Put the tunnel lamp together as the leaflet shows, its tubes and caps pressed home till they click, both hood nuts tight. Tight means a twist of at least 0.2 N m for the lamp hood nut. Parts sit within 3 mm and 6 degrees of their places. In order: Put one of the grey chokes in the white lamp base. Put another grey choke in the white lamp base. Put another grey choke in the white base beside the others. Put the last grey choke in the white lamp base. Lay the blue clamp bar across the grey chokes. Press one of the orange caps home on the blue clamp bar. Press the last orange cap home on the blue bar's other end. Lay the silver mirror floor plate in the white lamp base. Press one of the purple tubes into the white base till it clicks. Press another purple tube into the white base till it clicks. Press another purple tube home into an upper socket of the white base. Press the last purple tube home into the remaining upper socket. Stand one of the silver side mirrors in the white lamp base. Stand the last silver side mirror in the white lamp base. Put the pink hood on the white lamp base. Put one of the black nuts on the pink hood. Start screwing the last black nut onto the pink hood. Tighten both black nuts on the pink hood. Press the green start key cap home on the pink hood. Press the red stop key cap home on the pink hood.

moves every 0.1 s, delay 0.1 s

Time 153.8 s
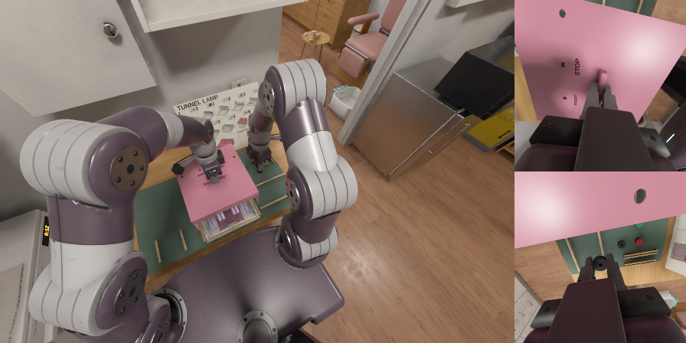C558 R503663359499600500455500589025e516551319 L463647332499600498546499411012e454546279

hold
L500498499
hold
L499498499
L498498499
L499498499501500500500
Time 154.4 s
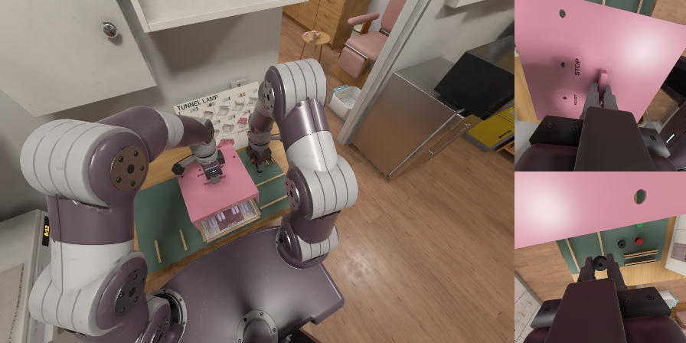C558 R503663359499600500455500589025e516551319 L463647332499600498546499411012e454546279

hold
hold
hold
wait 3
L499498498
L499499498
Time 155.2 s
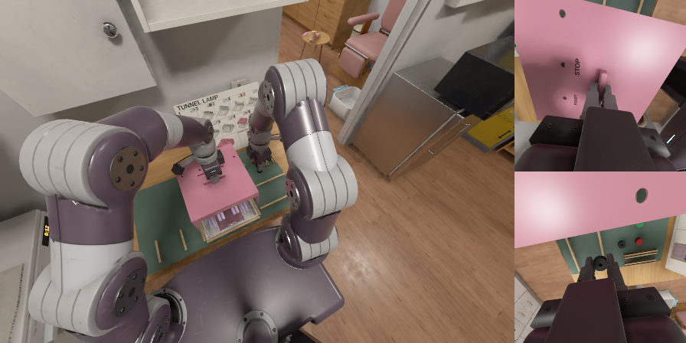C558 R503663359499600500455500589025e516551319 L463647332499600499546499411012e454546279

L500505498
L500513497
L500519497
L500523497
L500525498
